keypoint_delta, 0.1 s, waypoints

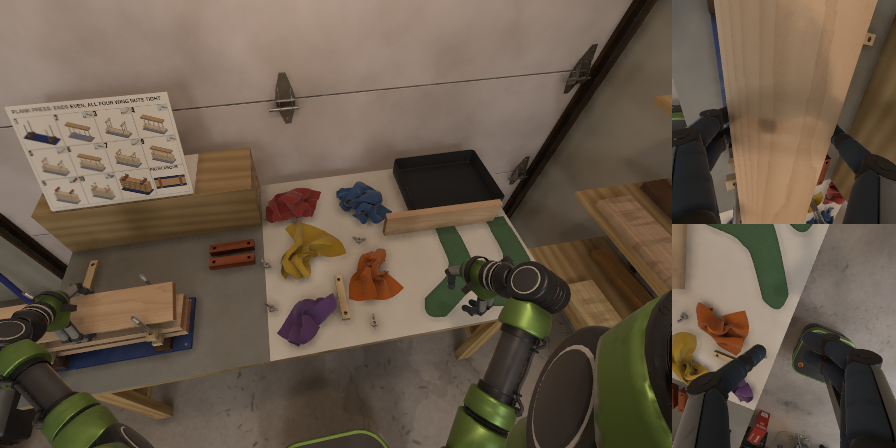R 299 725 343, -2 99 14, 59 13 -80, 40, tips 0 -29 146, 12 28 147, -12 28 147. L -639 815 333, -4 94 33, -17 -33 93, 93, tips 0 53 145, 12 -57 146, -12 -57 146. Base. Camera 977, 0 79 61, 100 0 0

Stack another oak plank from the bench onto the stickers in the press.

R500500499498499504503500497t500500500i500499500m500500500 L497505515506526458504491480t500462494i500534498m500534498 B500500499
